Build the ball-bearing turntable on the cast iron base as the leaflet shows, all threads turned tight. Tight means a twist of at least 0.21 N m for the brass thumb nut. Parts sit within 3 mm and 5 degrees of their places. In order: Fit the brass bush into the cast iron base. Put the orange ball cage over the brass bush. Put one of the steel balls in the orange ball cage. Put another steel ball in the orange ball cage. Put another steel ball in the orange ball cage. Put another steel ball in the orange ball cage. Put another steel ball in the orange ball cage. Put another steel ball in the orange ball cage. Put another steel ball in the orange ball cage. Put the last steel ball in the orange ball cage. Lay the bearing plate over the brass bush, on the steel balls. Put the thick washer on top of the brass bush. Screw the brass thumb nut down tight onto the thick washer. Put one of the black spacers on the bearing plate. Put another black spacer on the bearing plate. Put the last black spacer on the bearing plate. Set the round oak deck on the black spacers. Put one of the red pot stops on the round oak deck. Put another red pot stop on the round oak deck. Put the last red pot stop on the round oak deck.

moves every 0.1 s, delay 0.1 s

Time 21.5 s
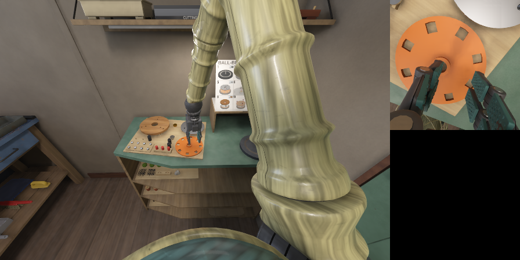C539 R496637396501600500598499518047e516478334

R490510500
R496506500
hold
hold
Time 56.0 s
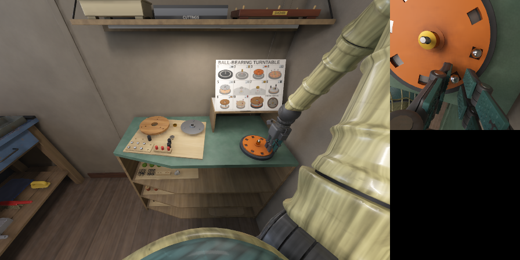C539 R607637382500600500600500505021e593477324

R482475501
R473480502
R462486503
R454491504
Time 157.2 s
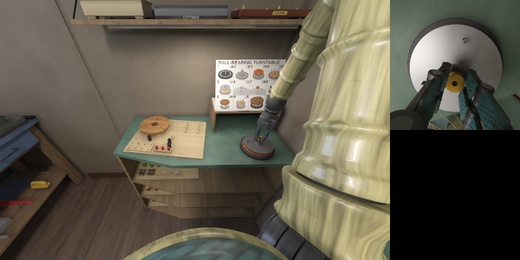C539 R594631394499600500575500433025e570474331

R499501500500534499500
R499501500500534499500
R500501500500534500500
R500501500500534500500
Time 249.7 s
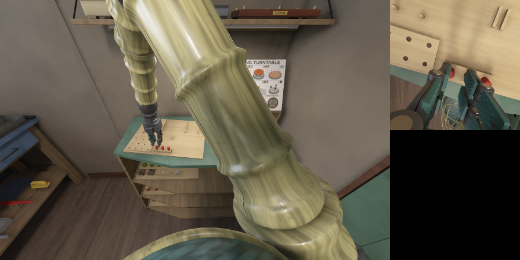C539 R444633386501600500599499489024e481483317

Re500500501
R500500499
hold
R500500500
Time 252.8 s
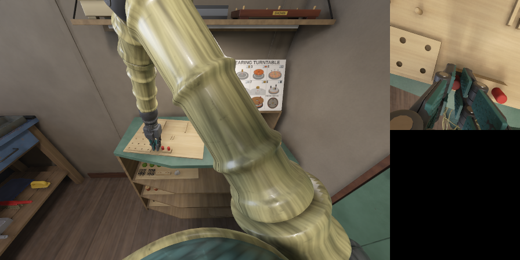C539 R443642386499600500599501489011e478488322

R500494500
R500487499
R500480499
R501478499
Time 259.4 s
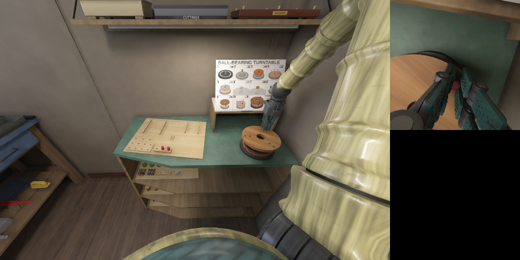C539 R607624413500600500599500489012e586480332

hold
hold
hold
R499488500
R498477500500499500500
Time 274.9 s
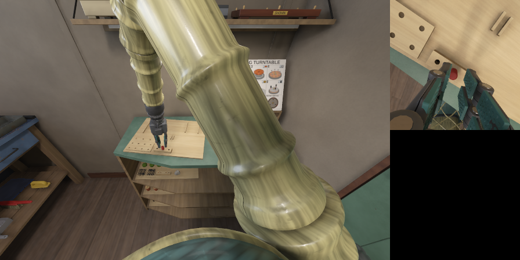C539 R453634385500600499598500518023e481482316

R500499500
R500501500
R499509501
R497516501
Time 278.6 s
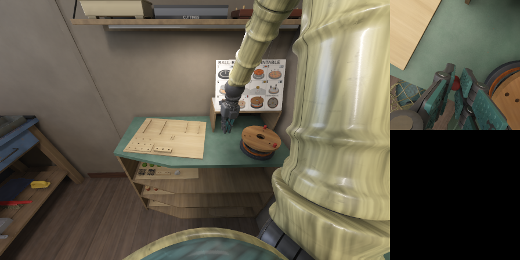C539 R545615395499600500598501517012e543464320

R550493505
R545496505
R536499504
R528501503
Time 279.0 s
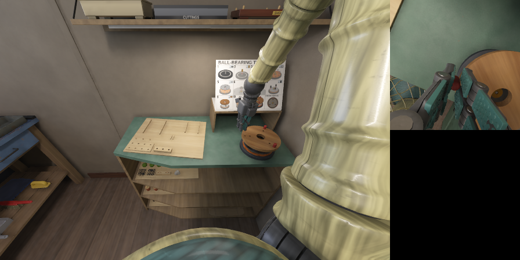C539 R566613397499600500598501517012e557464319

R519504502
R511506502
R504505501
hold
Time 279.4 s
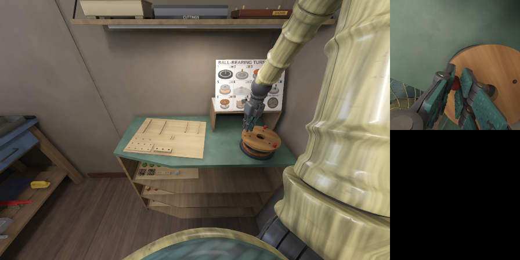C539 R573615398500600500598500517012e562466321

hold
hold
hold
R498504497
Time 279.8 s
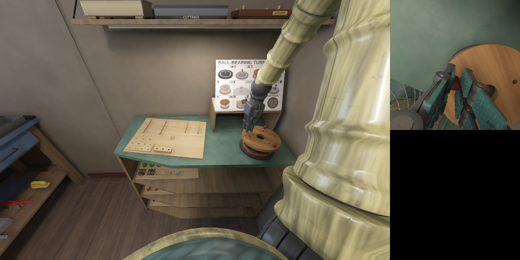C539 R573615398500600500598500517012e562466321

R497509495
R496510494
R497509495
R498508497
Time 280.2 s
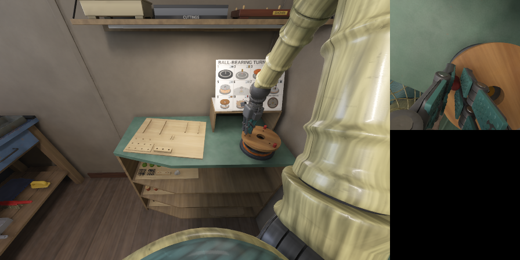C539 R572619396500600500598500517012e562467322

R499507499
R500507500
R500507500
R500507499
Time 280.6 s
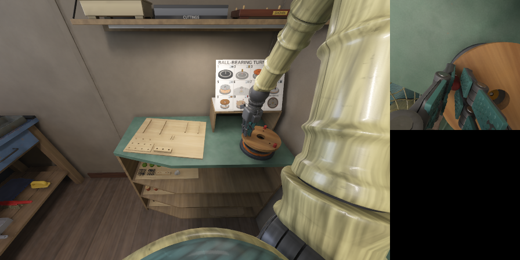C539 R572622396500600500598500517012e562468325

R499506499
R499503500
hold
hold
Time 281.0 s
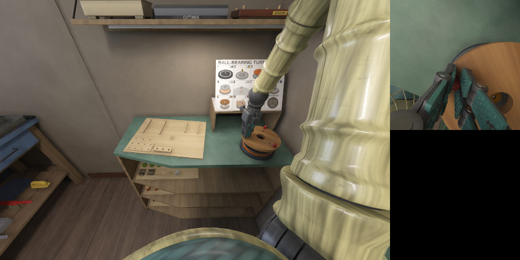C539 R572624396500600500598500517011e562469327

hold
R500500499500500500512
hold
hold
hold
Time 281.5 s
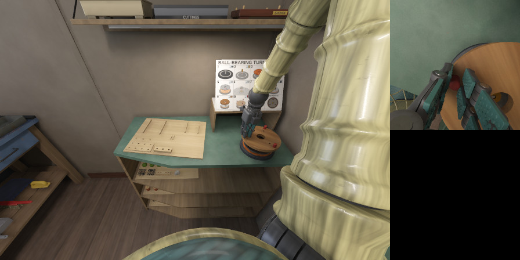C539 R572624396500600500598500517023e562469327

hold
hold
R501484500
R504469498500500500539
R516461492
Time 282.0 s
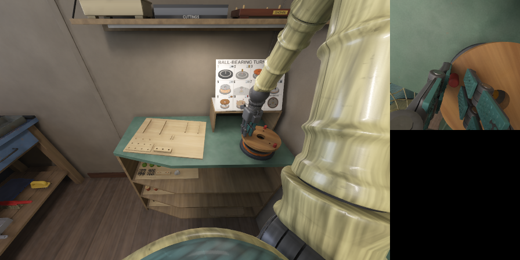C539 R572620396500600500598500517023e562468324

R529463487500500500540
R539471484500500500540e508488472
R542480484500500500540e495491482
R534485486500500499535e489494491
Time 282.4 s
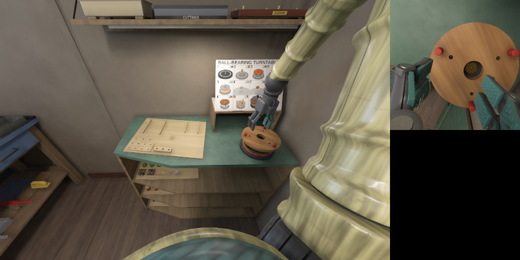C539 R586606390499600500598501517088e565461311

R525488489e488496496
R514494494e491499500
hold
R500500500
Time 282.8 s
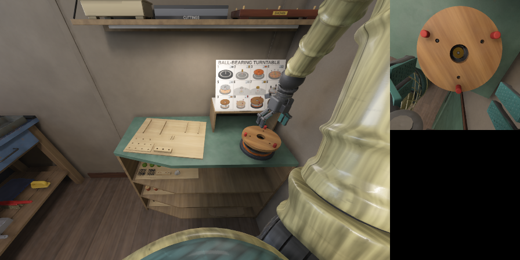C539 R595602387500600501599500517112e563460308

hold
hold
hold
hold
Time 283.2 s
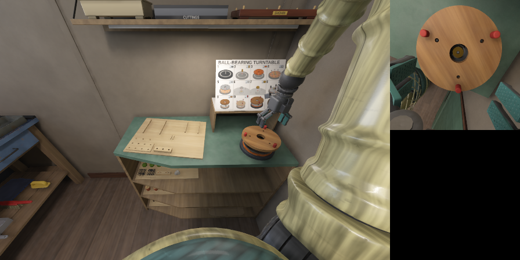C539 R595602387500600500599500517112e562460308

hold
hold
hold
hold
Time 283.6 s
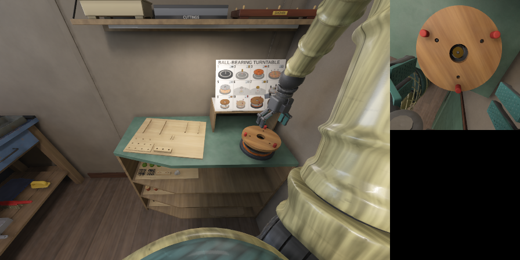C539 R595602387500600500599500517112e562460308

hold
hold
hold
hold
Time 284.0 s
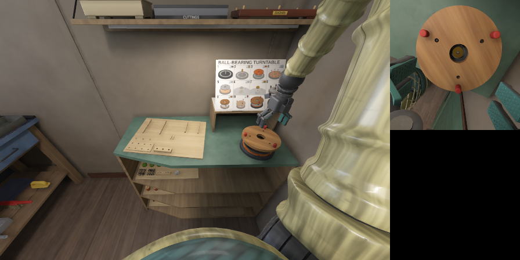C539 R595602387500600500599500517112e562460308

done
